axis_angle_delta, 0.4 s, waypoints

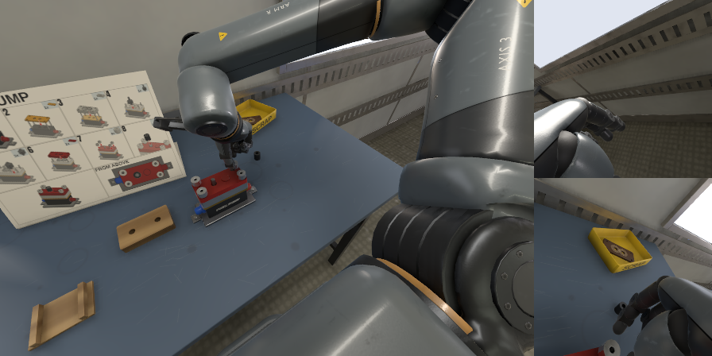R 471 -163 950, -1 1 -100, 75 -67 -1, 16, tips 16 24 123, 25 68 125, 6 44 75, -13 40 67. L 312 567 1010, 0 1 -100, -70 -71 -1, 96, tips 17 13 122, 29 -106 123, 6 -107 125, -18 -107 121. Base. Camera 117 -41 1286, 57 -35 -74, -52 -85 0

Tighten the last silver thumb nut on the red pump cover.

right position: 0.3 0.1 -0.3; rotation: 0.00 0.00 1.00 49.5; gripper: 1.6; thumb: 0.0 0.0 0.0; index: 0.0 0.0 0.0; middle: 0.0 0.1 -0.1; ring: 0.0 0.0 0.0
left position: 0.0 0.0 0.0; rotation: 0.93 -0.36 0.09 0.1
base: 0.0 0.0 0.0
